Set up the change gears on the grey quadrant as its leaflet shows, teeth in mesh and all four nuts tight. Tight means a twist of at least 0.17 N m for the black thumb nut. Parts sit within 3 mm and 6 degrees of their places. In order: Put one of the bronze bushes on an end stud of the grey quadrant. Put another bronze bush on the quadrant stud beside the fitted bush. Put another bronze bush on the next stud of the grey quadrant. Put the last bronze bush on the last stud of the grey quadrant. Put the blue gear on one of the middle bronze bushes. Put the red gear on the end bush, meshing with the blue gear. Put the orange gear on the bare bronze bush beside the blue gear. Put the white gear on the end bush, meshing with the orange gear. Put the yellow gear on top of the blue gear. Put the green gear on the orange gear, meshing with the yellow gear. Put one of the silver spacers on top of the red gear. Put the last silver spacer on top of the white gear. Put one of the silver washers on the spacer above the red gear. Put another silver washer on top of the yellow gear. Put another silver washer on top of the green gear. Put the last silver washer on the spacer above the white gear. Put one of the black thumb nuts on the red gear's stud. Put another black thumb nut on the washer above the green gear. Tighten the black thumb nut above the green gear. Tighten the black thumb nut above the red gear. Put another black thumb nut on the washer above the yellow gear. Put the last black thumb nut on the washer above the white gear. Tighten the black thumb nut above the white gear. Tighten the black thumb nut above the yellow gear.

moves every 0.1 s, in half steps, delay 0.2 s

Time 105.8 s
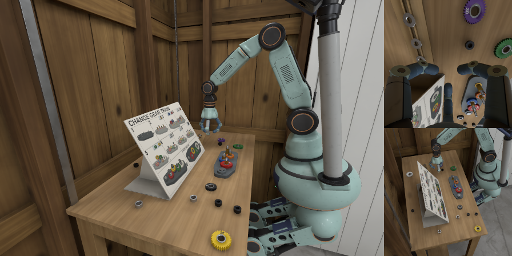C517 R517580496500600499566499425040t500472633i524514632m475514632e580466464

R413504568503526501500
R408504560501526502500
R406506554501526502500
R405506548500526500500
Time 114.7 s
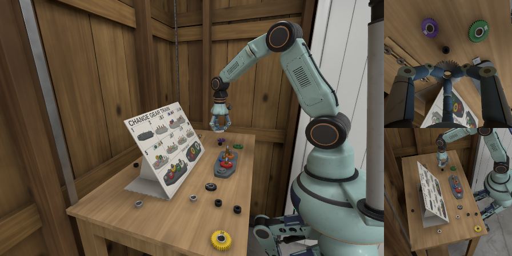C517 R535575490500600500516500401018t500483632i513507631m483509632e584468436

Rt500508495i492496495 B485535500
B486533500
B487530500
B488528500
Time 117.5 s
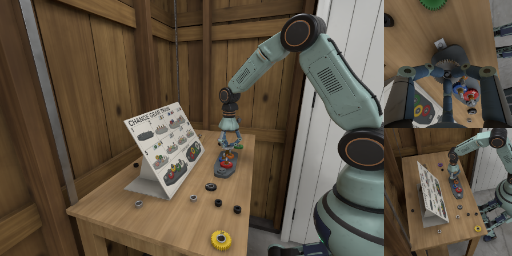C517 R542587459501600499523499403018t500483632i514507632m484508632e584471404

R500516500
R500514500
R500514500
R500514500
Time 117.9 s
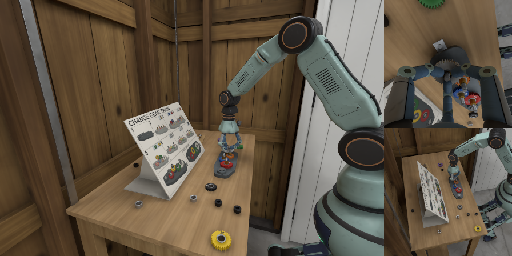C517 R542590459501600499523499403018t500483632i514507632m484508632e582472406

R500514500
R500512500
R500510500
hold
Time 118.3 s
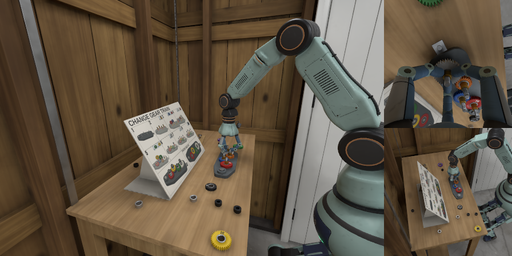C517 R542593459501600499523499403018t500483632i514508632m484508632e581474407

Ri495496496
Ri494495496m512491490
hold
Rt500506496i495496496m510493492
Rt500502499i498499499m503497498
Rt500499500i501501500m499501500
Rt500497500i503502500m497502500
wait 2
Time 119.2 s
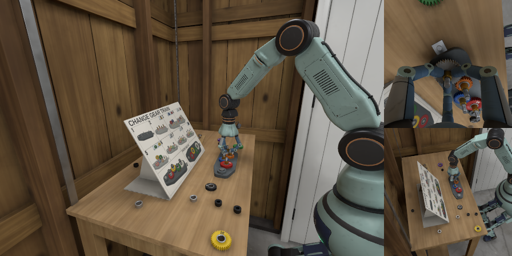C517 R541594459501600499523499403019t500482631i515508631m484508631e581474407

Rt500498501m498501501
R500500500t500498501i502501501
R500496500
R500480500t500498501m498501501
R501460497m500500501
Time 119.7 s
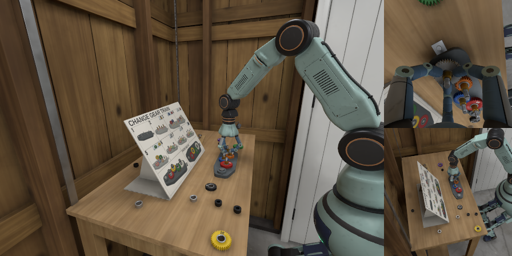C517 R542593459501600499523499403025t500479631i517509632m481509632e581474407

R496444479i501501501m500500501
R489440454500502500500m501501501
R485456426500504500500
R480476408500504500500
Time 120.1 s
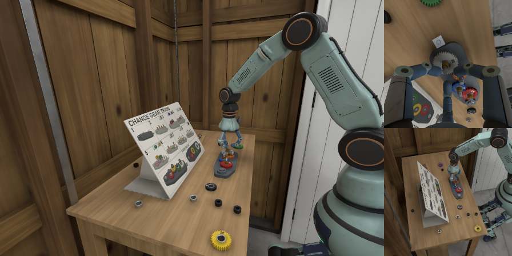C517 R540583455500600500522499402027t500478632i518510632m481510633e585469400

R477490398t500500501
R477498395500502500500
R478502397498504501500
R479504394
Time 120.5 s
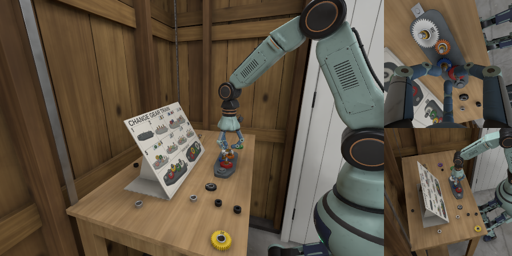C517 R536580433500600501520501402027t500478633i518510633m482511633e590464390

R477504395497502499500
R477502395497504499500
R477502395498504501500
R478504397498502501500
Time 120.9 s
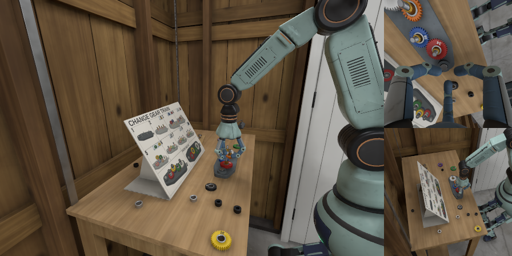C517 R531580411501600500517500401027t500478633i518510633m482511633e592462384

R477504395498502501500
R475504395498504501500
R477504395
R477504395497502499500
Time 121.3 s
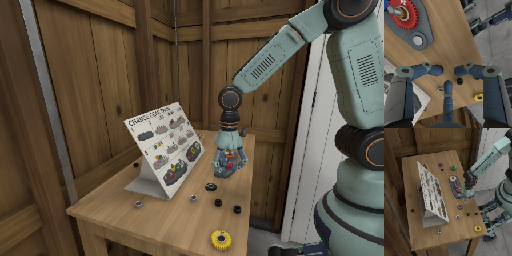C517 R526581388500600501515501401027t500478633i518510633m482511633e592462380

R477502395497502499500
R476502397497504499500
R476504397
R477508395498502501500
